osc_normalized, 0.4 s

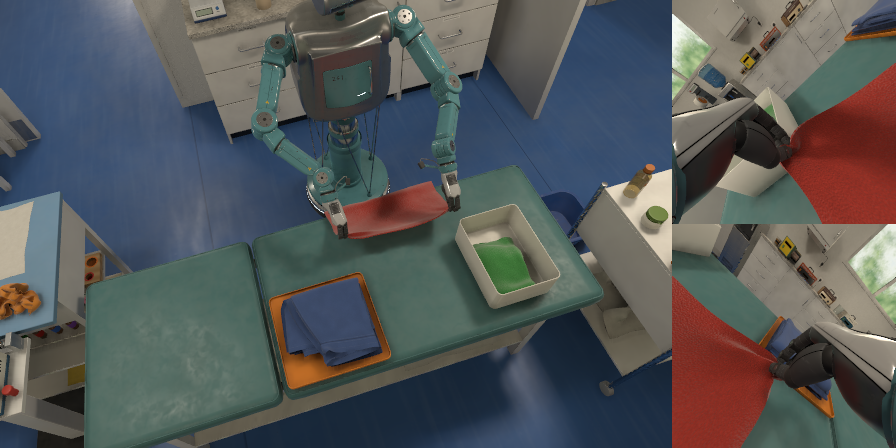R 685 -203 826, 21 0 -98, 98 0 21, 0, tips 25 46 122, 21 60 126, 4 51 123. L 702 210 827, 21 0 -98, -98 0 -21, 0, tips 10 -43 122, 17 -57 125, 4 -57 125. Base. Camera 1550 -379 2253, -54 10 -84, 28 96 -7

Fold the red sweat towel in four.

[0.038, 0.000, 0.005, -0.004, 0.016, 0.001, 1.00, 0.000, 0.000, 0.000, 0.000, 0.000, 0.000, 0.000, 0.000, 0.000, 0.051, -0.001, -0.001, 0.005, 0.006, 0.000, 1.00, 0.000, 0.000, 0.000, 0.001, 0.006, -0.005, 0.000, 0.000, 0.000, 0.000, 0.000, 0.000]
